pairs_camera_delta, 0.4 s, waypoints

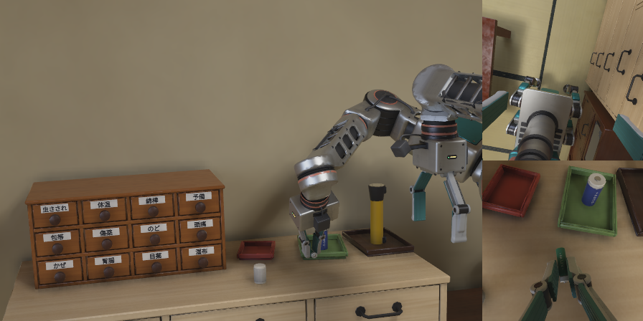R 169 211 1675, 3 70 72, 92 -29 24, 14. L 369 132 1310, 4 98 18, -21 -17 96, 144. Camera 570, -4 -98 -18

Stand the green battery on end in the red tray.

R: position x=-21 y=-12 z=+27 rotation rx=+5.6 ry=-18.4 rz=-25.6 grip=-14 | L: position x=+0 y=+0 z=+0
